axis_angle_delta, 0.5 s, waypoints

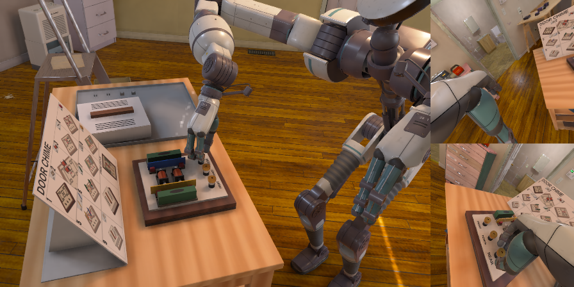R 622 -234 74, -1 -3 -100, 94 35 -2, 26, tips 21 35 153, 34 81 155, 10 81 154. L 617 291 295, 0 0 -100, -100 -9 0, 119, tips 22 14 152, 30 -130 154, 6 -130 154. Base. Camera 1180 470 732, -54 -62 -57, -78 63 5

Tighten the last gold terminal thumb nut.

right position: 0.2 -0.1 0.0; rotation: 0.04 0.01 1.00 35.5; gripper: 2.6; thumb: 0.0 0.0 0.0; index: 0.0 0.0 0.0; middle: 0.0 0.1 0.0
left position: 0.1 0.0 0.0; rotation: 0.37 0.93 0.06 0.1
base: 0.0 0.0 0.0
